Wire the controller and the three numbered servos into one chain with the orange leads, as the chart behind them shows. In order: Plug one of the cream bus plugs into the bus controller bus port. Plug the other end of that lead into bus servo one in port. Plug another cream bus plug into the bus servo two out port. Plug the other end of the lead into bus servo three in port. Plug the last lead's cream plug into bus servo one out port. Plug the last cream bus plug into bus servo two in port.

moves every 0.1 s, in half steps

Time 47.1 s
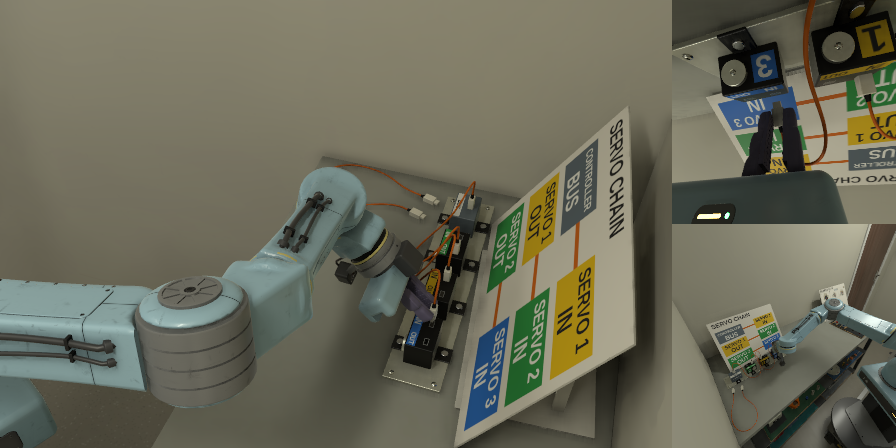C544 R533698409568570477533499594012e470637349

hold
hold
R500500500
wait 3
R500504500
R500508500499500498500e500492506
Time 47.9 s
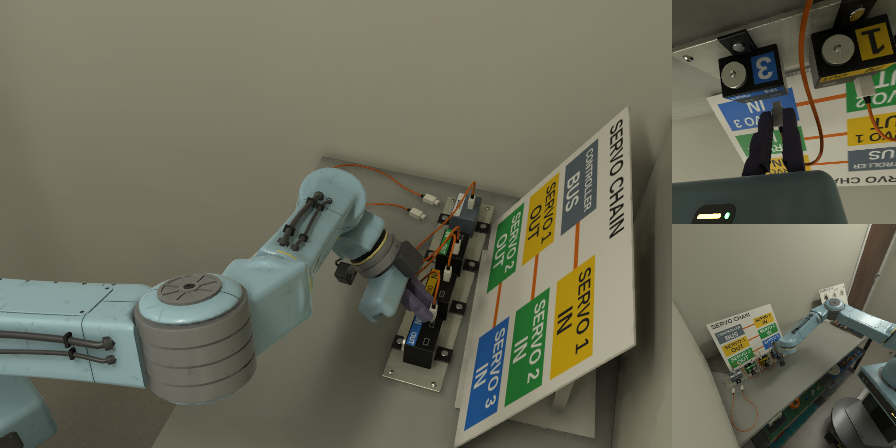C544 R533698409568570477533499594012e470637349

R500510500e500486511
R501506502e500486511
R500506500e500492506
R500506500e500492504
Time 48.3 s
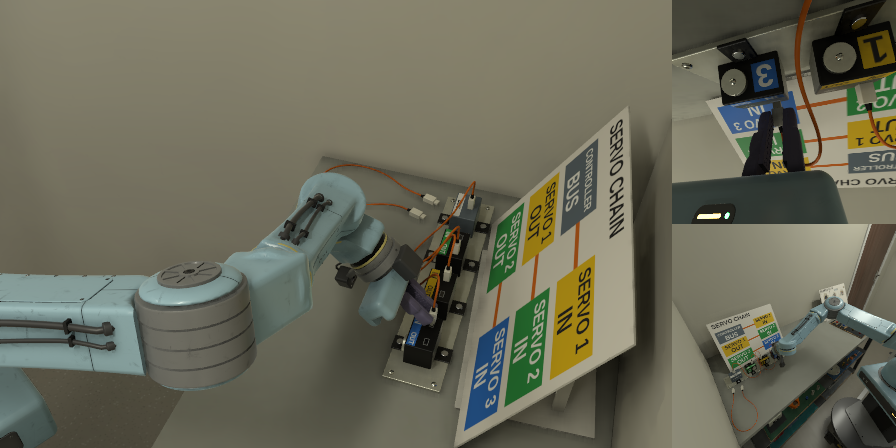C544 R533700409568569477533499594012e470634351

R500506500e499488507
R500508500e499488509
R500510500e500494506
R502514499e501496508
